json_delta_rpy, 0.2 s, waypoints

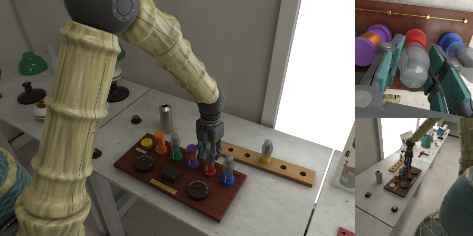R 625 -340 127, 0 0 -100, -27 -96 0, 37. Camera -33 -620 852, 67 41 -62, 48 -87 -5

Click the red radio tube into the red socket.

{"arm": {"position": {"x": 0.2, "y": -0.6, "z": -5.3}, "grip": 0.22}}
